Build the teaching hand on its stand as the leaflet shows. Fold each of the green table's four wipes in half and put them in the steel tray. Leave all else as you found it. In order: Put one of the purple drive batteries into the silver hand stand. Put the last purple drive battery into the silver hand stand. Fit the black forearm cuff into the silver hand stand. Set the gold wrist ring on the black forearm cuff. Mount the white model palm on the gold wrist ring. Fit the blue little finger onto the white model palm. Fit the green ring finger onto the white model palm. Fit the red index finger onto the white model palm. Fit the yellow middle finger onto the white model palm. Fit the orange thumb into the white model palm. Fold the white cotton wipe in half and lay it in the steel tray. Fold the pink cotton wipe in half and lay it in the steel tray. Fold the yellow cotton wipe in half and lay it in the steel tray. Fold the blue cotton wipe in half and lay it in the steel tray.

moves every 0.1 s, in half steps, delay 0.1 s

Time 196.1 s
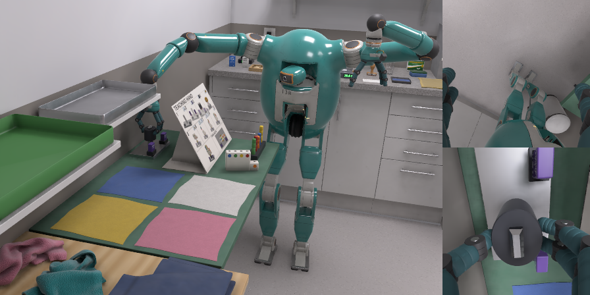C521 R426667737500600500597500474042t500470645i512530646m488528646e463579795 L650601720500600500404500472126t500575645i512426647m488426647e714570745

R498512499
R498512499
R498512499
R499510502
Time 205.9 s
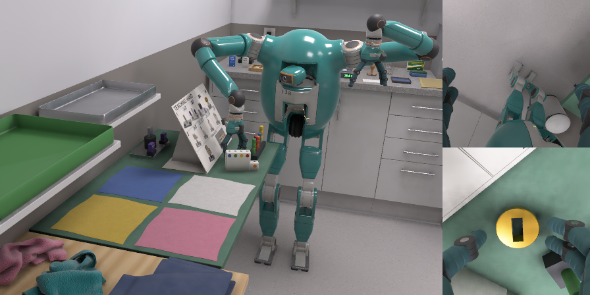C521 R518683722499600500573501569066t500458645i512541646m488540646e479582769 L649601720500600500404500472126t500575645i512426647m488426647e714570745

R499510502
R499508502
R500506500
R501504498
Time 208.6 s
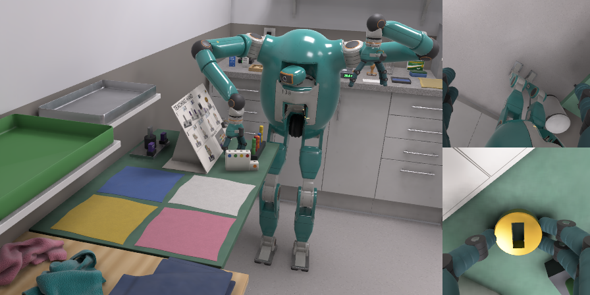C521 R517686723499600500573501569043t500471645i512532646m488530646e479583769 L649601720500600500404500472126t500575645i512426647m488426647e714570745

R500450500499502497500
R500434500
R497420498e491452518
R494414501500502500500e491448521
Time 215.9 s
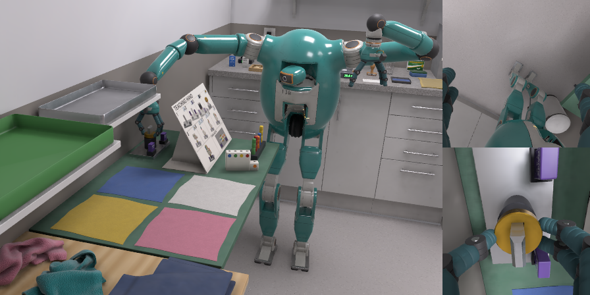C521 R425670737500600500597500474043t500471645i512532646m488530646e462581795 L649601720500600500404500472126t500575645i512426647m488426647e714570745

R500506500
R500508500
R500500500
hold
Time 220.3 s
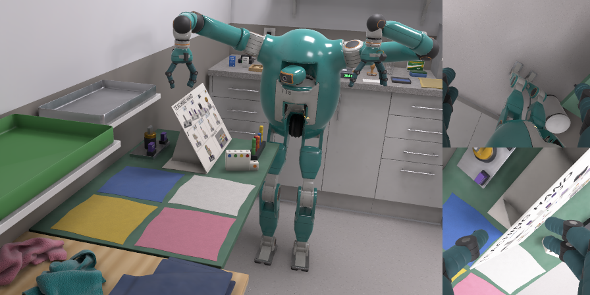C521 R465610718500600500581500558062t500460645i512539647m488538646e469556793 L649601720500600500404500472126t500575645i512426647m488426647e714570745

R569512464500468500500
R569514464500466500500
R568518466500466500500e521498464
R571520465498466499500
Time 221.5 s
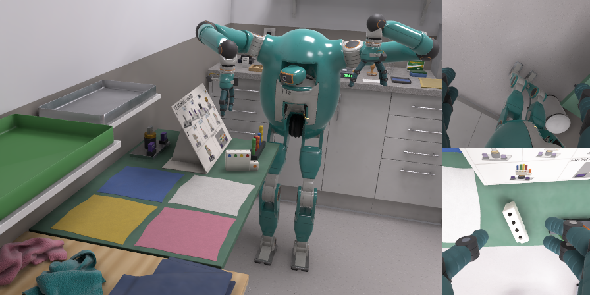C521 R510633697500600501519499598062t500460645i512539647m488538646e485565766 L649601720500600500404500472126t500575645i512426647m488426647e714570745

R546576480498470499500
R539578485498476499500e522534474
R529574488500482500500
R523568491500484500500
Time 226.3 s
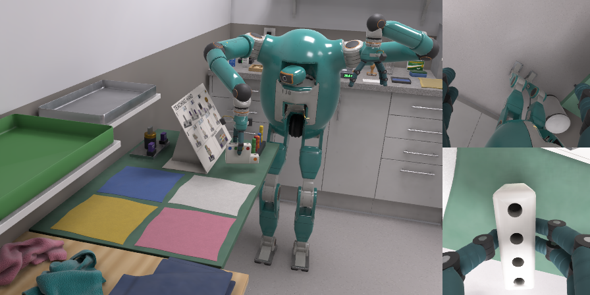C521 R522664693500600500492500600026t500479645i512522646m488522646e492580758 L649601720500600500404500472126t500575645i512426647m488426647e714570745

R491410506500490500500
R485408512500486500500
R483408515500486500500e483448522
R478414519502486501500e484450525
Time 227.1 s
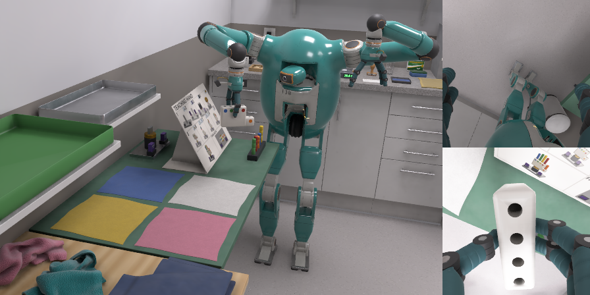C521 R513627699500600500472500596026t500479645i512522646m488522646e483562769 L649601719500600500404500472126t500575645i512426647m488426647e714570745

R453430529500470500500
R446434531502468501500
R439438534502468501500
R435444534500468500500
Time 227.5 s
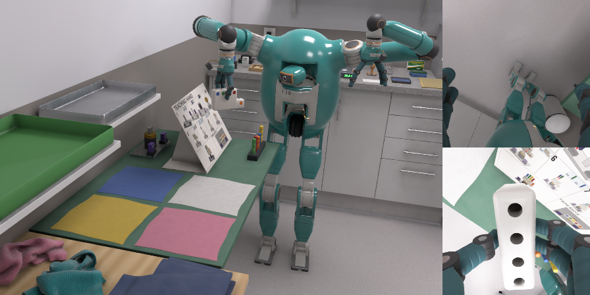C521 R503612706500600500450500586026t500479645i512522646m488522646e478557778 L649601720500600500404500472126t500575645i512426647m488426647e714570745

R432456534500468500500
R431466536502468501500
R432478534502468501500
R432486534500468500500e479496539
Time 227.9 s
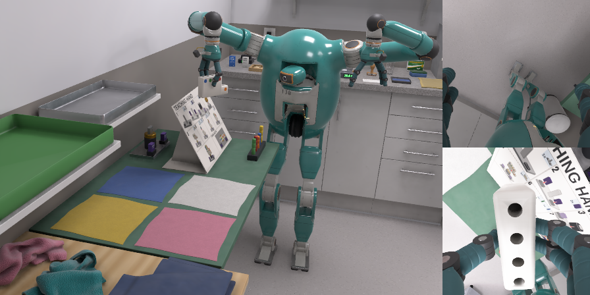C521 R488603713500600500430500572026t500479645i512522646m488522646e472556787 L649601720500600500404500472126t500575645i512426647m488426647e714570745

R429490535500468500500
R428490534502468501500
R425494534502468501500
R426494533502470501500
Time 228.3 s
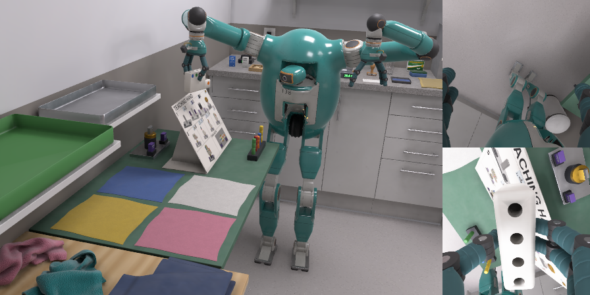C521 R472601721500600500415500553026t500479645i512522646m488522646e468556795 L649601720500600500404500472126t500575645i512426647m488426647e714570745

R423498533502472501500
R420504534500476500500
R416514533500480500500
R415524531500484500500
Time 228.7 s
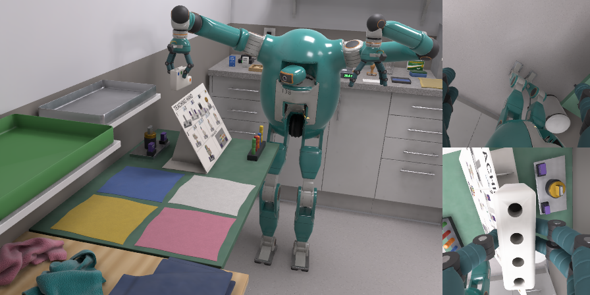C521 R455602728500600500406500535026t500479645i512522646m488522646e465558801 L649601720500600500404500472126t500575645i512426647m488426647e714570745

R426534525502486501500
R436540520502488501500
R449552516
R461564512e493516507
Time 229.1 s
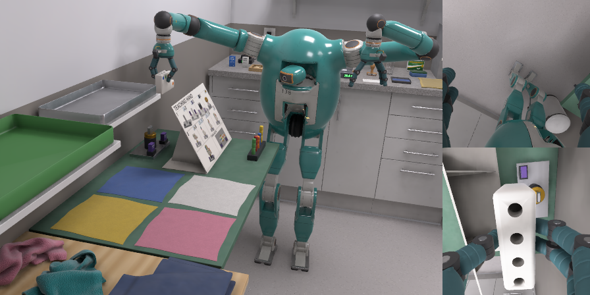C521 R439610733500600501403500526026t500479645i512522646m488522646e463562803 L649601719500600500404500472126t500575645i512426647m488426647e714570745

R473570509e494516506
R481570504e495518504
R489556502
R496542502
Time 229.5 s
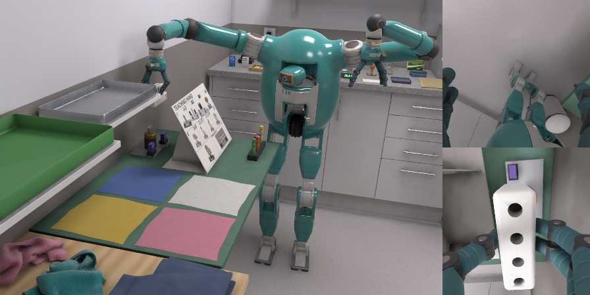C521 R433625735500600501404499526026t500479645i512522646m488522646e462566804 L649601719500600500404500472126t500575645i512426647m488426647e714570745

R500518500
hold
hold
hold
hold
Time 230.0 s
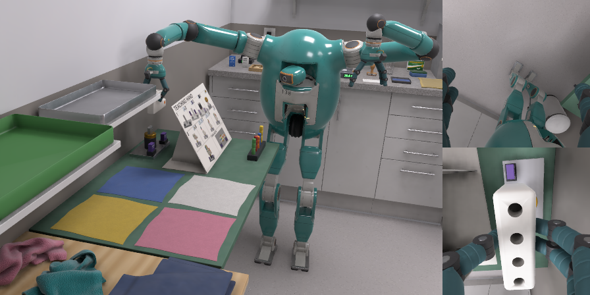C521 R433629735500600501404499526026t500479645i512522646m488522646e462567804 L649601720500600500404500472126t500575645i512426647m488426647e714570745

R496504502
R492510504
R489516505498500499500
R487520506
R485526509
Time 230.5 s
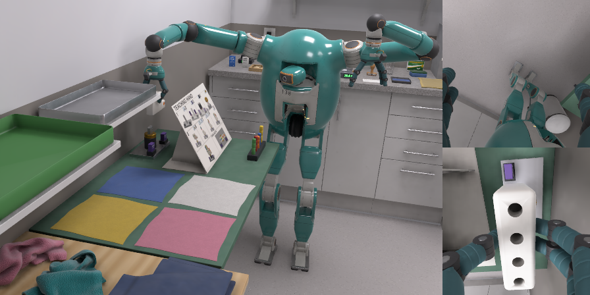C521 R431632736500600500404500526026t500479645i512522646m488522646e461568804 L649601720500600500404500472126t500575645i512426647m488426647e714570745

R486532507
R487534506
R491534503
R492532504
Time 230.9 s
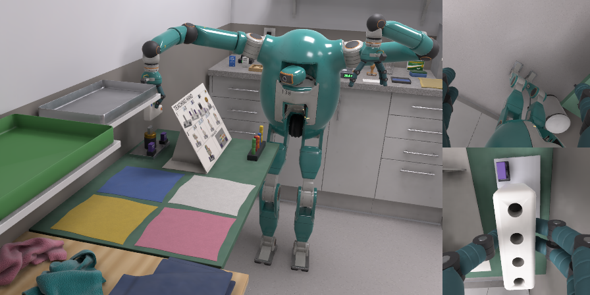C521 R428639737500600500404500526026t500479645i512522646m488522646e461571804 L649601720500600500404500472126t500575645i512426647m488426647e714570745

R495528504
R499520502
R500514500
R500506500
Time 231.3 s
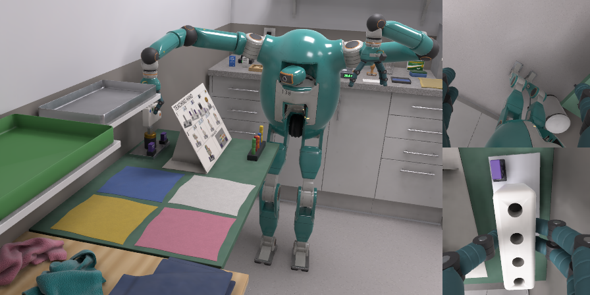C521 R427645738500600500404500526026t500479645i512522646m488522646e461573804 L649601720500600500404500472126t500575645i512426647m488426647e714570745

hold
hold
R500498500
R499500502
R497502501
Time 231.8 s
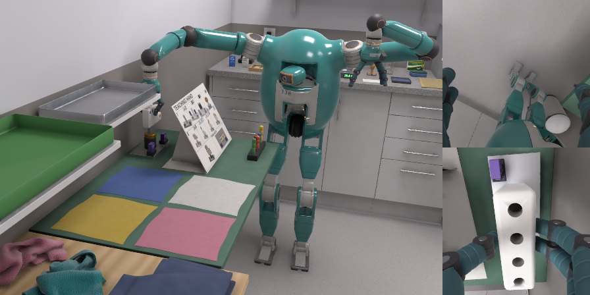C521 R427646738500600500404500526026t500479645i512522646m488522646e461573804 L649601720500600500404500472126t500575645i512426647m488426647e714570745

R497504501
R499504502
R499502502
R499502502
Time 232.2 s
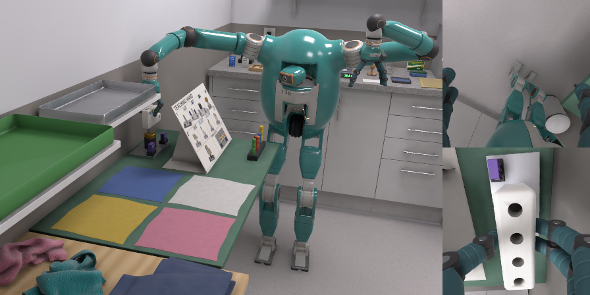C521 R426647738500600500404500526026t500479645i512522646m488522646e461574804 L649601720500600500404500472126t500575645i512426647m488426647e714570745

R500504500t500527487i500477491m500475490
R500504500
R500504500
R500504500
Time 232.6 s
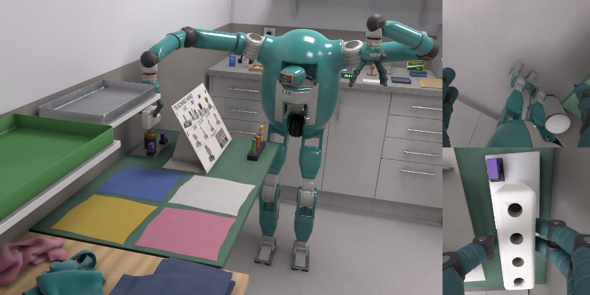C521 R426648738500600500404500526026t500479645i512522646m488522646e460574803 L649601719500600500404500472126t500575645i512426647m488426647e714570745

R500504500
R500504500
R500504500
R500504500
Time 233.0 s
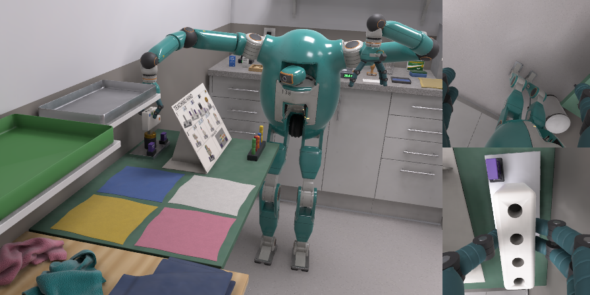C521 R426650738500600500404500526026t500479645i512522646m488522646e460575803 L649601719500600500404500472126t500575645i512426647m488426647e714570745

R502506501
R502506501
R500506500
R500508500
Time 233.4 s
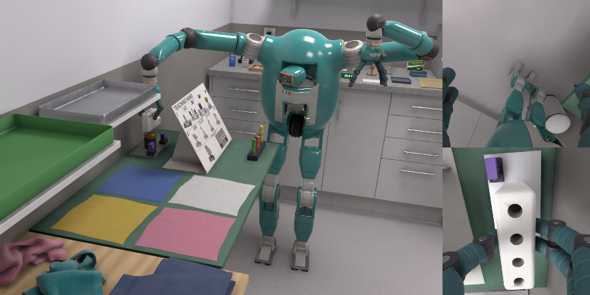C521 R426651738500600500404500526026t500479645i512522646m488522646e460575803 L649601720500600500404500472126t500575645i512426647m488426647e714570745

R500508500
R500508500
R500508500
R500508500
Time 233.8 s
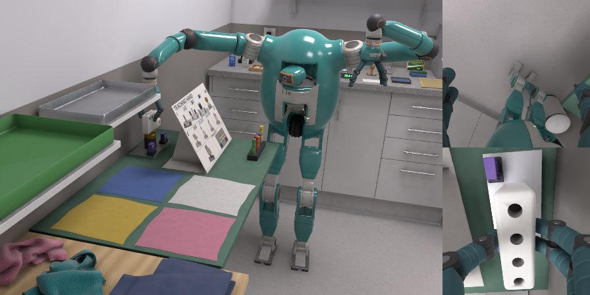C521 R426653738500600500404500526026t500479645i512522646m488522646e460576802 L649601720500600500404500472126t500575645i512426647m488426647e714570745

R502506501
R502506501
R500508500
R500508500
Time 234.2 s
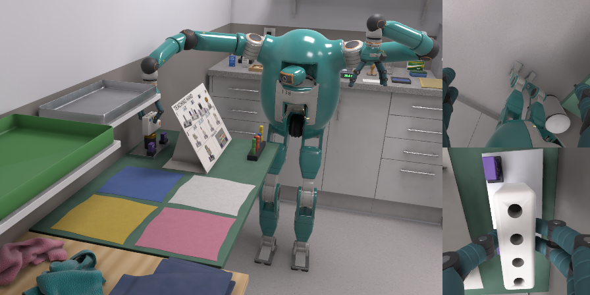C521 R426655738500600500404500526026t500479645i512522646m488522646e460577802 L649601720500600500404500472126t500575645i512426647m488426647e714570745

R500508500
R499508502
R501512503
R500500500
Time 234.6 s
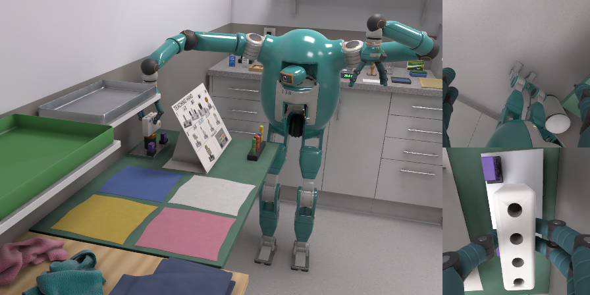C521 R426656738500600499404500527026t500479645i512522646m488522646e460578802 L650601720500600500404500472126t500575645i512426647m488426647e714570745

hold
hold
hold
hold
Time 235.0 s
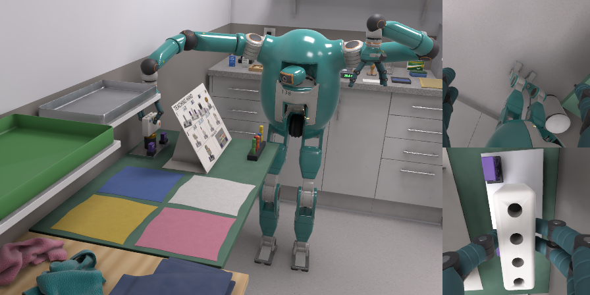C521 R426656738500600500404500526026t500479645i512522646m488522646e460577802 L649601720500600500404500472126t500575645i512426647m488426647e714570745

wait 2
R501506503
R501512503
R500518500
R500520500
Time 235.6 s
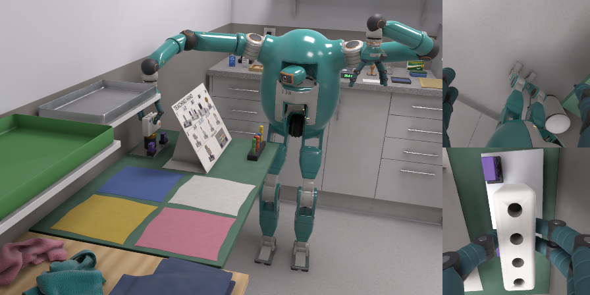C521 R426656738500600499404500527025t500479644i512522646m488522646e460578802 L650601720500600499404500472126t500575645i512426647m488426647e714570745

R499524502
Ri500478492m500476491
R501524503
R502526501
hold
hold
R499524502
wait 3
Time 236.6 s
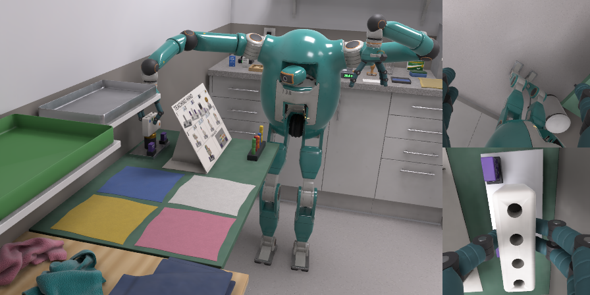C521 R426656738500600499404500527025t500479644i512522645m488522646e460578802 L650601720500600500404500472126t500575645i512426647m488426647e714570745

hold
R500526500
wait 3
R501520503
R501514503
R499510502
R500506500t500521491i500484495m500482494
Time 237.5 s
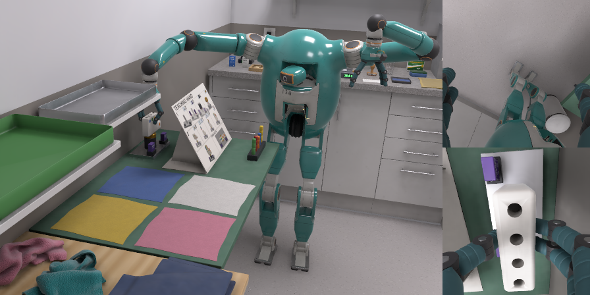C521 R426656738500600499404500527025t500479644i512522645m488521646e460578802 L650601720500600500404500472126t500575645i512426647m488426647e714570745

Rt500508498i500494499m500494499
Rt500499500i500501500m500501500
R502506501t500498500i500502500m500502500
Rt500497500i500503500m500503500
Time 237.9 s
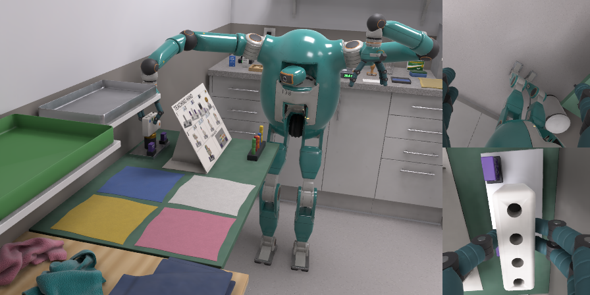C521 R426656738500600500404500527029t500477645i512523646m488523647e460578802 L650601720500600499404500472126t500575645i512426647m488426647e714570745

Rt500497500i500503500m500503500
Rt500493500i500506500m500507500
Rt500494501
Rt500495501m500504500
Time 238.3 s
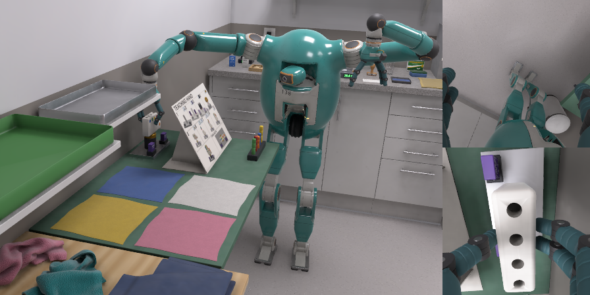C521 R427656738500600500404500526039t500472645i512528646m488528647e460578802 L649601720500600499404500472126t500575645i512426647m488426647e714570745

Ri500502501
hold
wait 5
R500504500
hold
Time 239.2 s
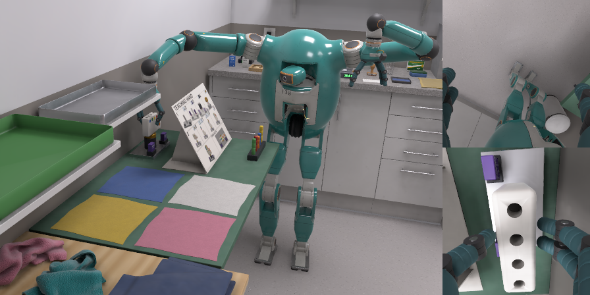C521 R427657738500600500404500526045t500468646i512531647m488531647e460578802 L649601720500600499404500472126t500575645i512426647m488426647e714570745

hold
hold
R500484500
R500466500500502500500
R498446499500504500500
